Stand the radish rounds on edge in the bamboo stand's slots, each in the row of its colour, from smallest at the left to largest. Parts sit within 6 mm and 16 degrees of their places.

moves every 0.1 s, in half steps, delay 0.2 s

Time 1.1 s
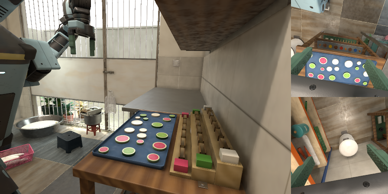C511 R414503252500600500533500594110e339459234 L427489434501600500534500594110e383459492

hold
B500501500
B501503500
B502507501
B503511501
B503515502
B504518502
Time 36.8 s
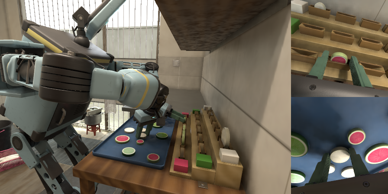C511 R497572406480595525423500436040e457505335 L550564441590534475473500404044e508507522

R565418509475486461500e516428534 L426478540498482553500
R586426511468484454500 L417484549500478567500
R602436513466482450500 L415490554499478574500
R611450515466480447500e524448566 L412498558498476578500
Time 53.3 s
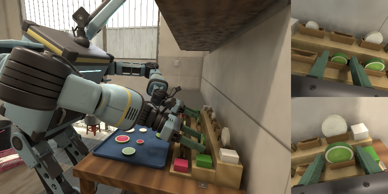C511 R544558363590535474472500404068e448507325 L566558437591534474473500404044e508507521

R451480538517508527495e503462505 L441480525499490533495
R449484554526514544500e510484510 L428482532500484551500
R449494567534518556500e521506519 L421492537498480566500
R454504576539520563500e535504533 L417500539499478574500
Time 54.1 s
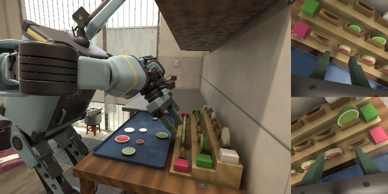C511 R526555386549586483450511414063e456502334 L538554449551585488499487401039e505495532

R475540578542522565500e539538557 L426536538499476581500
R478546565539518560500e533550555 L437542534499478574500
R483544550534516553500e523550547 L450544527500480564500
R490532531525512539500 L470534515499484546500
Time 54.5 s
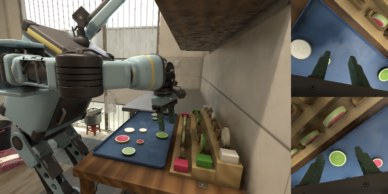C511 R520562402502600508432507427063e464510346 L521561457498600491522492403039e504501537

R495528516515508525500 L484530507500490531500
R498514506508506512500 L493514502499496517500
hold
R498500499500500500500
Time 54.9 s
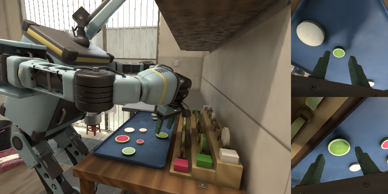C511 R518569408478594525425500433063e466516351 L516568460469594489533500406039e504507537

R500500500
hold
R500502500500500500500 L500502500
R500510500 L500512500
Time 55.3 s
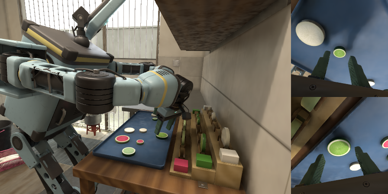C511 R518569408477594526425500434063e466516351 L516568460467594488533500406039e504507537

R500520500 L497522500
R500524500 L497524500
R500522500 L498520499
R500514500 L500514500
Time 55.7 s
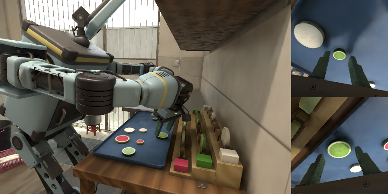C511 R518572408477594526425500434063e466518352 L515571460468594488533500406039e503509537

R500508500500500500487 L500508500500500500488
hold
hold
hold
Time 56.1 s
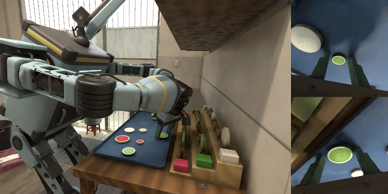C511 R518575408477594526425500434054e466519352 L515573460468594488533500406030e504510537

L502500501501500498500
R501488498498498496500 L502490501501500496500
R501474498495498491500 L504472501500502490500e500476503
R504456495488494480500 L514448499500508477500e498458509
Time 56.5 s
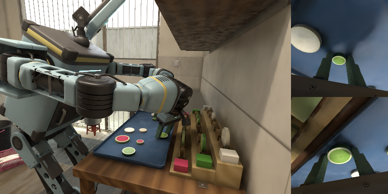C511 R518574408478594525426500433052e466518352 L516573460469594489533500406029e503509537

R509442489480490468500e496446479 L528432497500512462500e497450507
R520430478471486456500 L551426495502516447500e495444506
R531428471466482447500 L572432494503520436500
R541440462463480441500 L587446494503522430500
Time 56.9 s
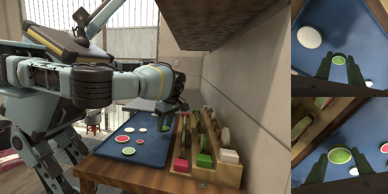C511 R520562406499599511431507428052e465508347 L522559460494599491524493403029e503499538

R551448453461480437500 L597458491501522426500
R557462448461480437500 L600472491501522426500
R562472445461480437500 L604482489502524424500e501502506
R564486444461480437500e483494476 L606492490501522426500e499516507
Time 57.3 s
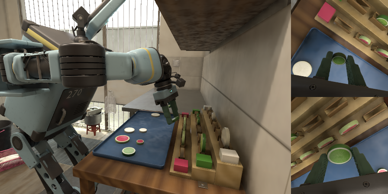C511 R531551396543589486448512416052e462499342 L541550458544589490503487401029e502494539

R565496445461480440500e489494486 L604500489499522428500e502526504
R561504454464482443500e490522484 L593508490500520433500e504534498
R550516461469484449500 L576520492502518440500e504546498
R534520474477488461500 L552522493501514454500e503546500
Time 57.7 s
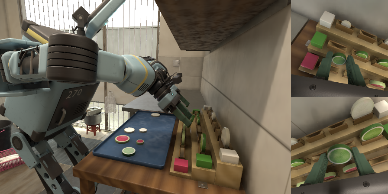C511 R544549385579556474465506406052e459500337 L563549456581556481481493402029e502498539

R525514485483492473500 L534520496501510467500
R511512496490494487500 L517516498501506483500
R504502498495498493500 L506506499
L500502500498500499500
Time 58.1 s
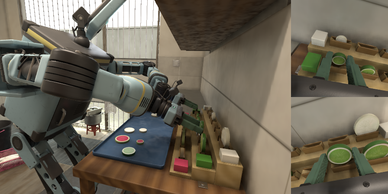C511 R550553382590535475473500404052e458506337 L571552455590535475473500404029e503506539

hold
hold
R500506500 L500506503
R500514500 L500512503
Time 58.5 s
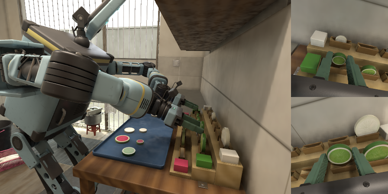C511 R549553381590534474473500404052e458507337 L571553455590534474473500404029e503506539

R500522500 L500520503
R500524500 L500522500
R500518500 L500518500
R500510500500500500510 L500510500500500500509
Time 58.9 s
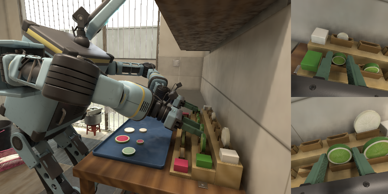C511 R549557381590534474472500404052e459509337 L571556456590534474473500404029e503509539

R500504500 L500504500
hold
hold
R497500500 L497500500
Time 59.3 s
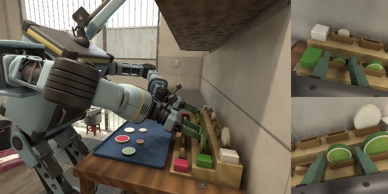C511 R549558381590534474472500404062e459510337 L571558455591534474473500404038e503509538

R486494504 L483492502
R471486505502502501500 L463486501500498503500
R447480506510506513500 L434480493500494516500
R425480504519510528495 L411480482499490533507
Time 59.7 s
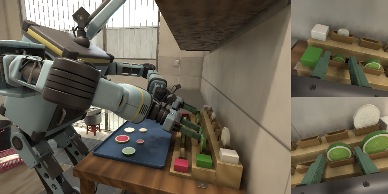C511 R546557382590535474472500404062e458509336 L567556456590535475473500404038e503509539

R410486499527514543500e474460469 L397486468498484550500e510476475
R401494495536518555500e470458468 L390492455498480566500e517478450
R395502493541522561500 L385502445499478574500
R392508490542524565500 L383508438501478578500
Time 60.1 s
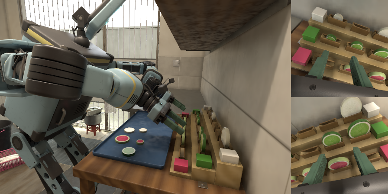C511 R529554382574563475461509408057e453502330 L547553449576562483485491402045e504504534

R393516486544524566500 L384516437500476580500
R396522485544522566500 L386520434498476578500
R397532484546524568500 L389528431499476581500
R400538483546524568500e455524466 L392534430497476580500
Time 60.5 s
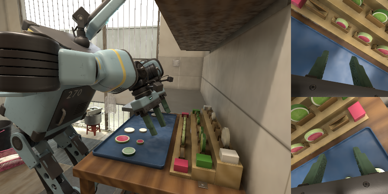C511 R506557379533594491441513420057e444501322 L523556436533594491508487401045e508503518

R417544485541522561500 L409538441499478571500
R436544490534518553500 L425540452498482563500
R458538494527514540500 L450536470498486547500e495544475
R477528497519510528500 L473530483499490530500
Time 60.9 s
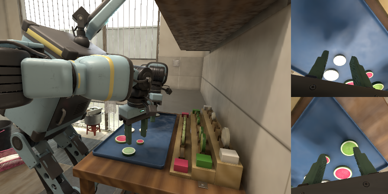C511 R488566376490598518426504433057e436507316 L503564423482598491528496404045e508514505

R490516497 L488518493500494516500
hold
R500502500500500500500
hold
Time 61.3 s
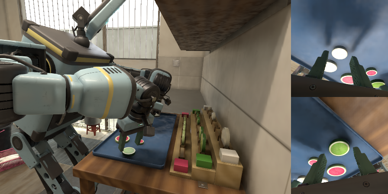C511 R485569376479594527422500437057e435510315 L499568421467594489534500406045e508519503

R500500500
hold
L500504500
L500514500
L500522500
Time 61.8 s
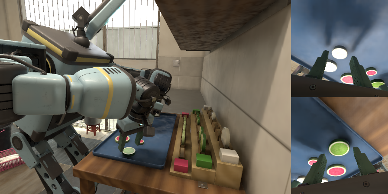C511 R485569376478594527422500437057e435510315 L499568421468594489533500406045e508519503

L500522500
L500516500
L500510500
L500506500500500500488
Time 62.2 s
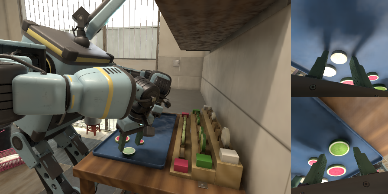C511 R485569376479594527422500437057e435510315 L499572421468594489533500406045e507521503

hold
hold
hold
L502492501500502497500
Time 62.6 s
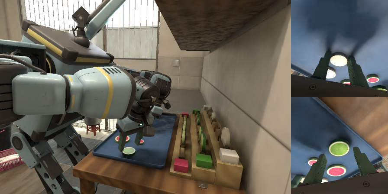C511 R485569376479594527422500437057e435510315 L499573421468594489533500406035e507521503

L502476501499502494500
L513452503500504487500
L530430504500508474500
L553420507501512460500e507428503
L580420513502516450500e505418509
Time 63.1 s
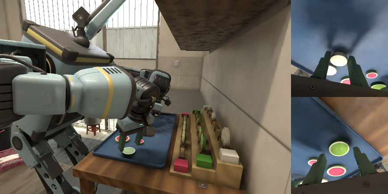C511 R485569376479594527422500437057e435510315 L501566421474596489531498405035e508515504

L600430517503518443500
L611442518502518437500
L617456518502518437500
L621466519502520437500
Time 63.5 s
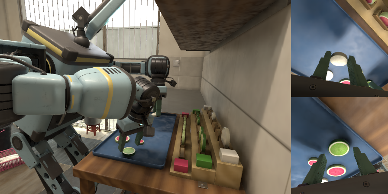C511 R485569376479594527422500437057e435510315 L519550424512599492517490402035e509500506

L621474519502520437500e498480532
L624480518500520436500e498492534
L624488518500520436500e499504530
L625496517500520436500
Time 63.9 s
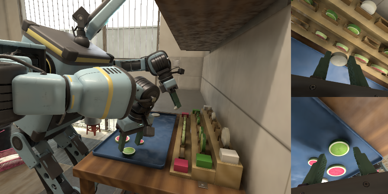C511 R485569376479594527422500437057e435510315 L545543428554584488497488401035e508496512

L620504514499518440500
L604512512500516446500
L579516507501514454500
L550518502501512467500
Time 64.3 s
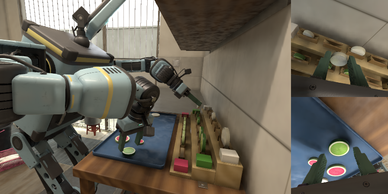C511 R485569376479594527422500437057e435510315 L571542432583552480480494402035e508501517

L528518500499506482500
L510510500499502492500
L503504500
hold
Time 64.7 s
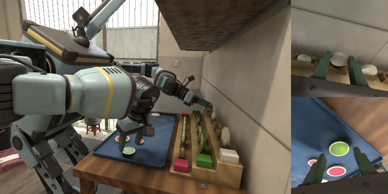C511 R485569376479594527422500437057e435510315 L580545433590535475473500404035e508507518

hold
R500512500 L500508500
R500522500 L500514500
R500524500 L500524500
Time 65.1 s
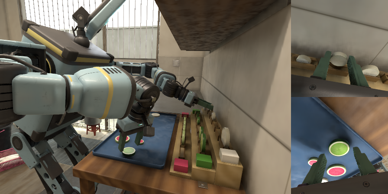C511 R485570376479594527422500437057e435511315 L581545433591534475473500404035e508507518

R500518500 L500526500
R499514502 L500520500
R499508502500500500487 L500512500500500500509
R500502500 L500506500
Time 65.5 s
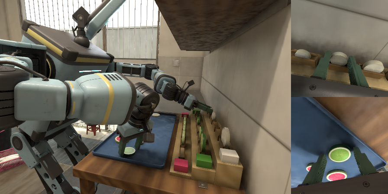C511 R485574376478594527422500437057e435513316 L581550433591534475473500404035e508510517

hold
hold
R500498500 L498500499
R502482501498498496500 L486496504
R509462502495496491500e501474498 L470488512499500502500
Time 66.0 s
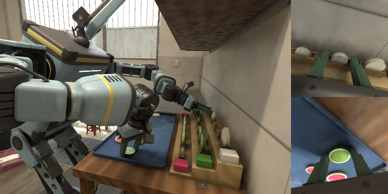C511 R485575376478594527422500437045e435513316 L580551433591534475473500404044e508510517

R526438509486494479500e513458506 L447484527496494515500e496474533
R548424521478490467500e529450518 L433482538493486528519
R576424530470484455500e548448533 L420490551490476544500
R598436538463480447500e559452545 L411498559487470557500
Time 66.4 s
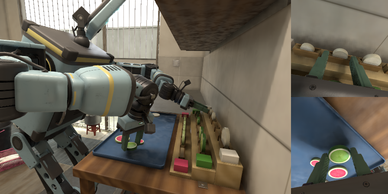C511 R489565377489597519425504434045e438505317 L572548437589540477476496403044e507506523

R611452541460478442500e566458558 L409508565486466566500
R618460544458478438500 L410508566484464567500
R621474544459478436500 L410518566484464567500
R624486544461478437500 L412524568484466567500
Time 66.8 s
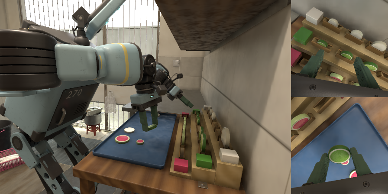C511 R510552385527596493439512421045e451496329 L554548449569571488502481402063e505501533

R625494542459478436500 L413530569484466567500
R625502542458478438500 L415534567483464569500e472514563
R610508535463480444500e541524564 L417540567483464569500
R591516527468482451500e531530554 L420544564484466567500
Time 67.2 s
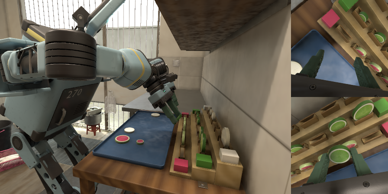C511 R536549395568569476459510409045e463498344 L535553463532594490536479409063e500504545

R563518515476486463500 L433548554487470561500
R536522506485490475500 L449548541487472554500
R518514499493496487500 L467538525491480539500
L481526513494488526500
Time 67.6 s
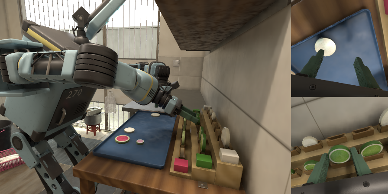C511 R553552400589538474472501404045e468504353 L520563475490598481563492423063e493510557

L492514507497494513500
R498502499500500500500
hold
hold
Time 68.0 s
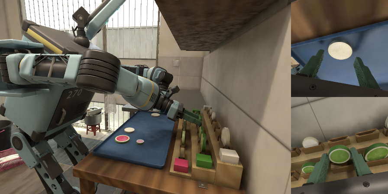C511 R555553400590534474473500404045e468505353 L516568478476594476570500428063e492512558

R501506498 L500510500
R501514498 L500520500
R500524500 L500524500
R500526500 L500520500
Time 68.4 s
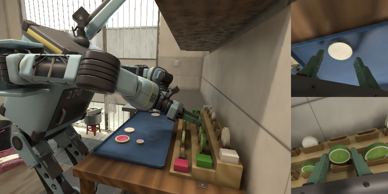C511 R555554400590534474473500404045e468505353 L516569478476594476570500428063e492513558

R500522500 L500514500
R500512500500500500511 L501506498500498500487
L500502500
L500500500500500500500
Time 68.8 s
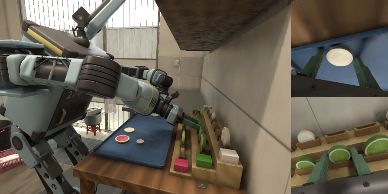C511 R555559400590534474473500404045e468508354 L516573478476594476570500428063e492515558

hold
R497500500 L500498500
R486492501 L501484498500502497500
R469482500502502501500 L503464493501504493500
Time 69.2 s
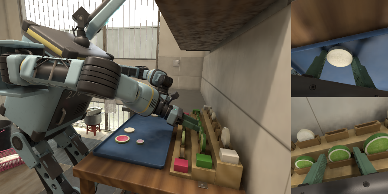C511 R555559400590534474473500404056e468508354 L516573478476594476570500428052e492515558

R441472493511508509500 L513440474504508483500e517466483
R419468483521516519514e478466457 L521426452509514474500
R401472466534524531500e467466442 L532426428511518465500
R391478453544532538500e457474432 L540432409511522458500
